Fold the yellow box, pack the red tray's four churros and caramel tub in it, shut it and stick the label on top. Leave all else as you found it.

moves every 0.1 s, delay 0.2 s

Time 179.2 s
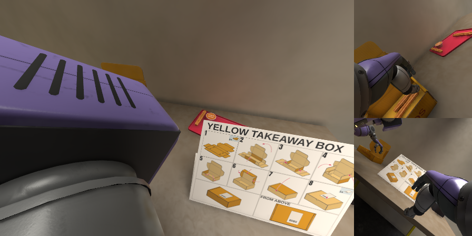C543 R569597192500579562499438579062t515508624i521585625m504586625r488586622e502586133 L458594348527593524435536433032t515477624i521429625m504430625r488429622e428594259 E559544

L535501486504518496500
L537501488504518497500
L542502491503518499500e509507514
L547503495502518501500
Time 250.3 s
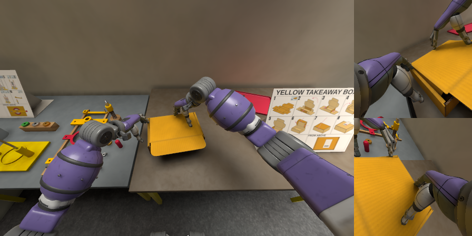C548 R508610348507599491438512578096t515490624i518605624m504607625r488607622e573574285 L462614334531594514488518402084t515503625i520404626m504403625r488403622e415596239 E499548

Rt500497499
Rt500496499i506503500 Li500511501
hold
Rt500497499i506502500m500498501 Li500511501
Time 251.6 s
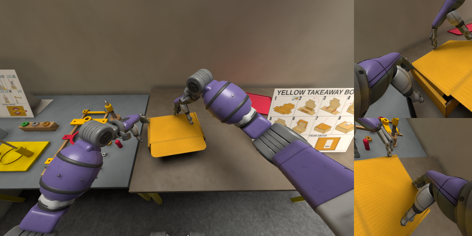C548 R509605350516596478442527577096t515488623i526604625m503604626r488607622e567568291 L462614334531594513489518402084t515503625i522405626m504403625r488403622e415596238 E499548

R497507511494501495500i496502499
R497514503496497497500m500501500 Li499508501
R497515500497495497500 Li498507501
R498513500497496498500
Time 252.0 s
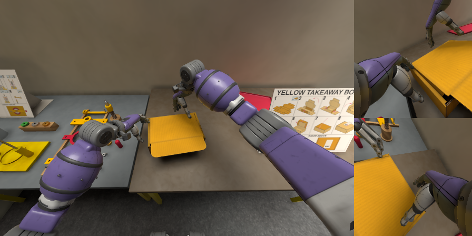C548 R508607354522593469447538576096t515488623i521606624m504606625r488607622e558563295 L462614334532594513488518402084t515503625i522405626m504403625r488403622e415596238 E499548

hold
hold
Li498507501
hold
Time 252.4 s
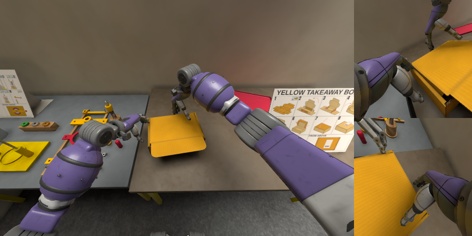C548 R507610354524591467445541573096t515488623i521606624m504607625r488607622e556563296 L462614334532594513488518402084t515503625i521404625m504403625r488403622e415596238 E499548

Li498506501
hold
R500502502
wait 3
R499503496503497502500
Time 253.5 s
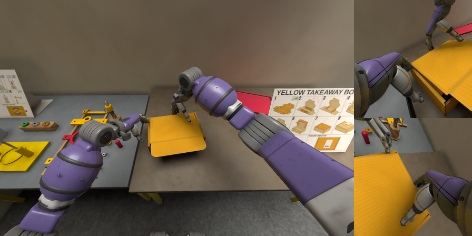C548 R507611351521595475438533571096t515488623i521606624m504607625r488607622e561568292 L462614333532594513488518402085t515503625i521403625m504403625r488403622e415596238 E499548

R501507494508498509500
R501505497505499506500
Ri503499501 Li498507501
hold
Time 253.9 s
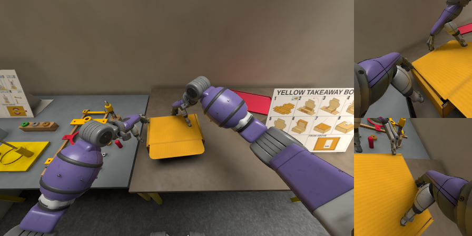C548 R507613349512598487433518572096t516487623i519607624m504607625r488607622e569573287 L462614333532594513488518402085t515503625i521403625m504403625r488403622e415596238 E499548

Rt498501500i503498501
hold
Ri503498500
Ri503498500
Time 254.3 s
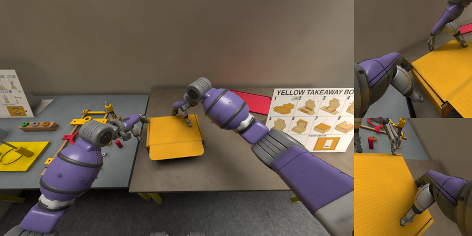C548 R507613349512598487433517572096t516487623i520607624m504607625r488607622e569574286 L462614333532594513488518402085t515503625i521403625m504403625r488403622e415596238 E499548

Rt497502501
Rt497503501i503498501
hold
Rt497503501i503495502
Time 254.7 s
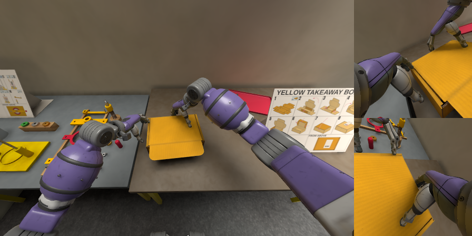C548 R507614349512598487433518572096t516487623i521606624m504607625r488607622e569574286 L462614333532594513488518402085t515503625i521403625m504403625r488403622e415596238 E499548

Ri503494502 L499507499t500498500i499507501m500504501r500502500
Rt496503500i503492502 L495496497496501501500t500493500i500510500m500509501r500507500
Ri503491502 L490484495496503502500t500489500i500512500m500510500r500511500
Rt496504501i501491502 L491478492497508503500i500504500m500505500r500504500
Ri499490503 L495480487498513505500t500497500i500503500m500503500r500504500
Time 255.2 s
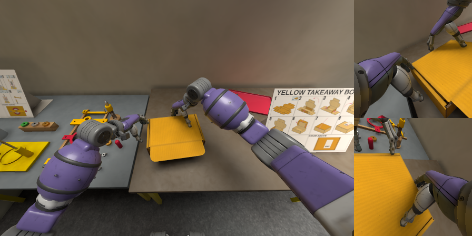C548 R507614349512598487433518572096t514486622i524602625m504607625r488607622e569574286 L460611332531595510486515402070t515497625i521412626m504411626r488410622e412594239 E499548

Rt499506502i499490503 L499486485499516506500t500501500i500501500m500501500
Rt501506502i498491502 L501490485499517506500t500495500i500506500m500503500
R500502500500500500500t501506502i498494501 L502492484499517507500t500500499i500501500m500501500
Rt502506502i498496500 L503492484500517507500t500496500i500503500m500502500
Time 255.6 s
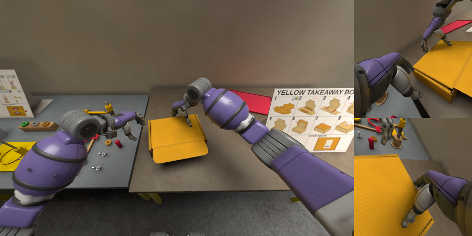C548 R507613349512598487432518572096t512486622i523596627m504607625r488607622e569574286 L459605326524597503464512407063t515493625i521415625m504414625r488413622e404588242 E499548

Rt502507502i499498500 L506494485500517507500t500501500i500498500m501500500
Rt503507502i499498500 L509496486501517506500
Ri499497501 L511497486502517506500m500499500
Rt504507502 L513499486503517506500
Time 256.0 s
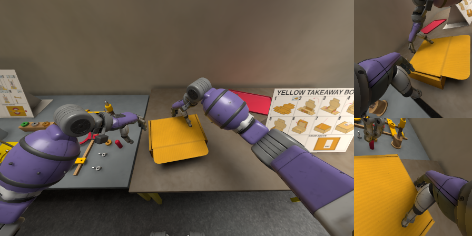C548 R507614349512598487432518571096t513487622i521596626m504607625r488607622e569574286 L461602319514599499441507420061t515491625i521415626m504415625r488413622e400583244 E499548

Ri499497501 L515500486503517506500
Rt504507502i499498500 L515501486503517506500
Rt504507502i499499500 L515501487503517506500
Rt504508502i499500499 L515501487504517506500
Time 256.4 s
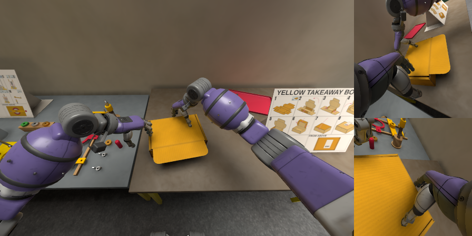C548 R507614349512598487432518571096t514487623i521596627m504607625r488607622e569574286 L467602313504600502422504438062t515491625i521415626m504415625r488413622e399582247 E499548

Rt503506502 L516500487504517506500
Rt503505501i500499500 L516501486503517506500
Rt502503500i500497501 L519501485503517506500
Rt502502500i500496502 L523501484503515506500
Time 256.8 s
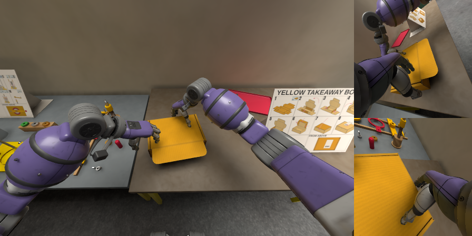C548 R507614349512598487432518571096t516489623i520598626m504607625r488607622e569574286 L473602307496600508408499461062t515491625i521415626m504415625r488413622e401581251 E499548

L531503482502511504500
Ri500498500 L536505482501505501500
Rt501503501 L534509483
Ri501501499 L528514485500500500500e522516496
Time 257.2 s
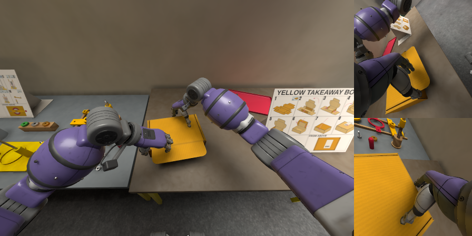C548 R507614349512598487432518571096t517489623i520597627m504607625r488607622e569574286 L486603299491599512403495476062t515491625i521415626m504415625r488413622e408585257 E499548

Rt499504500i501504498 L516522490e512513488
Rt499504501i501506498 L506528495
Ri501508497 L500531500
R500500501t499503501i501509497 L498530504
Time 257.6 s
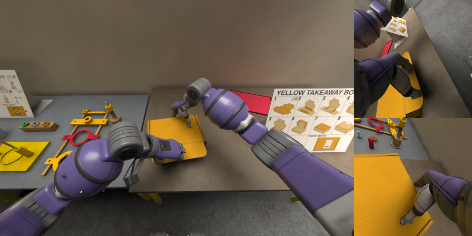C548 R506614349512598487432518572096t517490623i521597627m504607625r488607622e569574286 L493612295491599512403495476062t515491625i521415626m504415625r488413622e414591253 E499548

R500500505499498499500t499503501i501510497 L498530507r500501500
R500500508498496498500i501508497 L497529509
R499500506498496498500t499501500 L497526509
Ri500503499 L497524507499500501500r499498501
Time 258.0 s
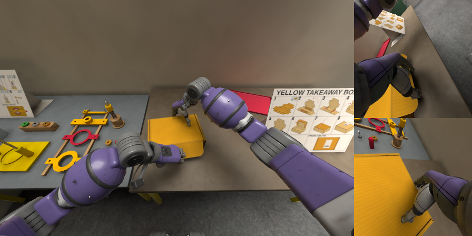C548 R507614351514598486431520570096t516493624i521605624m504607625r488607622e567572288 L494623297492599513403496476062t515491625i521414626m504414625r488416621e413592249 E499548

Rt499498499 L498515504
Ri501500500 Lr498498500
Lr498498500
Ri501498501 Lr498497500
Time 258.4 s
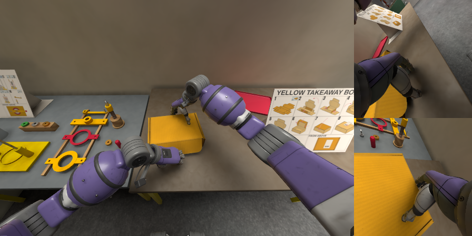C548 R507614351515598485430521568096t515494623i520609623m504607625r488607622e566571289 L493629298492599513403496477062t515491625i521414626m504414625r488415622e413593248 E499548

Ri501497501
Rt501499500 L498501502
R500499501498500498500t501499500i501496501 L498496504
R499498501496500495500 L498490506r498498501
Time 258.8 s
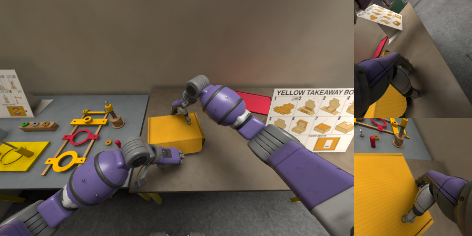C548 R507614351515598485430521568096t515493623i521608623m504607625r488607622e566572289 L493629298492599513403495477062t515491625i521414626m504414625r488414621e413593248 E499548

R498497501495500494500t500498500i502495501 L498486508
R498497501494499495500t500496500i502492503 L498484509
R498497500495499495500i502489504 L499485508
R498497500496499496500i502487504 L499486507
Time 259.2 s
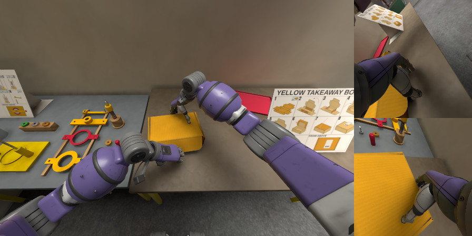C548 R506612352522595478432530567096t515490623i520609622m504607625r488607622e562568292 L493624300492599512403495477062t515491625i521414626m504414625r488413622e414591251 E499548

R498498500496499496500t500499500i502486504 L499487506
R499497500496500496500i502488503 L499487505
R498497500496500496500i502488503 L499487506
R498497500496499496500 L499486507r498500500
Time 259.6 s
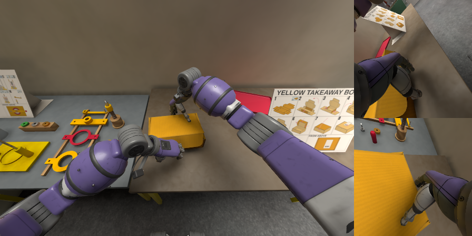C548 R506611352527592473434538565096t515488623i521601625m504607625r488607622e557565294 L493619302492599512403495477062t515491625i521414626m504414625r487413622e414590254 E499548

R498498501496499496500 L499486507
R499498501496500496500i501494501 L499487507
R498497501496500497500 L498490508
R499497500497499497500 L498493510r499499499
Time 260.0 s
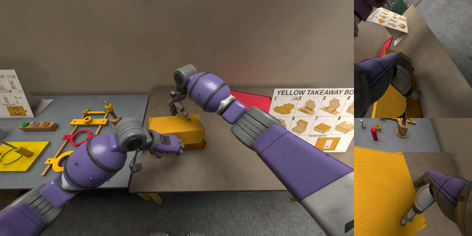C548 R505610352533589468437546563096t515488623i521596627m504607625r488607622e552561297 L492614304492599512403495477062t515491625i521414626m504414625r487414622e415589257 E499548

R499498500498499498500 L498495510
R499498500498500498500 L499495509
Ri500495501 L499496506r499499500
R499499500
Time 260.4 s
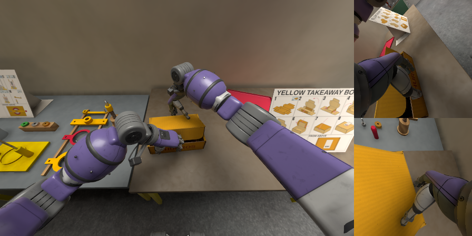C548 R505610353536586464439551561096t515488623i521597626m504607625r488607622e548559298 L492611307492599512403495477062t515491625i521414626m504414625r487414621e415588260 E499548

hold
Ri500495501
hold
Ri501496501 Lr499500501
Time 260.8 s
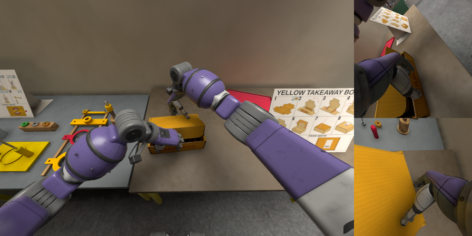C548 R505610353536586464439551561096t515487623i521597626m504607625r488607622e548559298 L492611308492599512403495477062t515491625i521414626m504414625r487414621e415588260 E499548

hold
Ri501497500 Lr500500501
R501499500500499501500 L500500501
R503500499502499502500 L502500499
R505500499503500503500 L504500497500499500500
R506501499502500503500 L505500496
R505502499503499504500i500496501 L504500497r499499499
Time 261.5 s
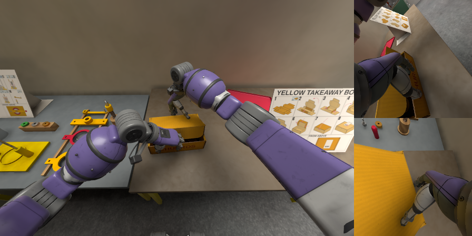C548 R506610352535587466438549561096t515487623i521598626m504607625r488607622e551560297 L493611307492599512403495477062t515491625i521414626m504414625r488415622e416588260 E499548

R503503498505499506500i500496501
R503504497506500507500i500496501
R503506497506500507500t500504501e522511491
R503508497506500507500t500506502 L500498501r498499500
